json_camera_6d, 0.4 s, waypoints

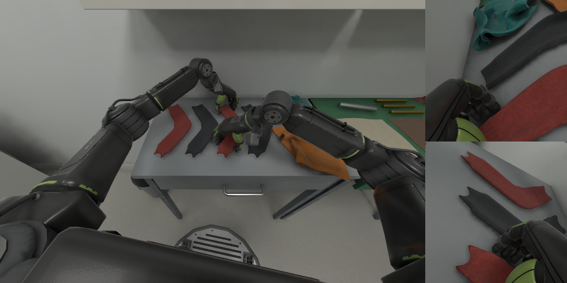R 54 14 519, 0 64 77, -88 -37 31, 62, tips 15 8 125, 21 85 125, 4 85 125, -12 85 122, -27 86 110. L 62 -146 654, 1 64 77, -91 32 -26, 61, tips 15 -9 124, 21 -85 126, 4 -85 125, -12 -86 122, -28 -87 109. Base. Head 10 50. Camera 1192, 0 -64 -77
{"right": {"position": [0.054, 0.014, 0.519], "rotation": [-0.484, 0.673, -0.559, -0.875, -0.374, 0.308], "gripper": 0.062, "thumb": [0.015, 0.008, 0.125], "index": [0.021, 0.085, 0.125], "middle": [0.004, 0.085, 0.125], "ring": [-0.012, 0.085, 0.122], "little": [-0.027, 0.086, 0.110]}, "left": {"position": [0.062, -0.146, 0.654], "rotation": [0.408, 0.698, -0.588, -0.913, 0.317, -0.257], "gripper": 0.061, "thumb": [0.015, -0.009, 0.124], "index": [0.021, -0.085, 0.126], "middle": [0.004, -0.085, 0.125], "ring": [-0.012, -0.086, 0.122], "little": [-0.028, -0.087, 0.109]}, "base": [0.000, 0.000, 0.000], "head": [0.175, 0.872]}

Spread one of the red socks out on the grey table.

{"right": {"position": [0.054, 0.014, 0.519], "rotation": [-0.484, 0.673, -0.559, -0.875, -0.374, 0.307], "gripper": 0.054, "thumb": [0.015, 0.011, 0.125], "index": [0.021, 0.083, 0.125], "middle": [0.004, 0.084, 0.125], "ring": [-0.012, 0.084, 0.122], "little": [-0.027, 0.086, 0.109]}, "left": {"position": [0.062, -0.145, 0.655], "rotation": [0.409, 0.698, -0.587, -0.913, 0.316, -0.259], "gripper": 0.042, "thumb": [0.016, -0.027, 0.123], "index": [0.020, -0.078, 0.126], "middle": [0.004, -0.082, 0.125], "ring": [-0.012, -0.084, 0.122], "little": [-0.028, -0.085, 0.109]}, "base": [0.000, 0.000, 0.000], "head": [0.175, 0.872]}
